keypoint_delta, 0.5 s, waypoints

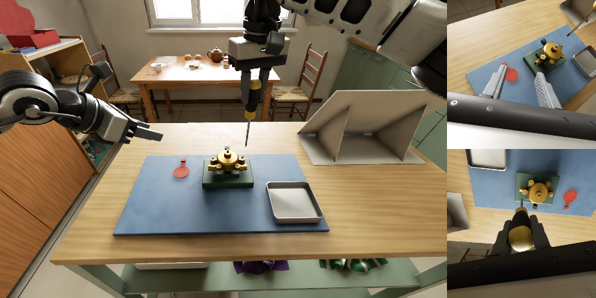R 68 185 410, -1 100 7, -94 2 -34, 29. L -177 253 363, 49 67 56, 75 0 -66, 48. Base. Head -6 40. Camera 477, 0 65 76, 100 0 0

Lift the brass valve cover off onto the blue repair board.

R550475477480501498507489573 L515502503497503500495505497 B500500500 E500500
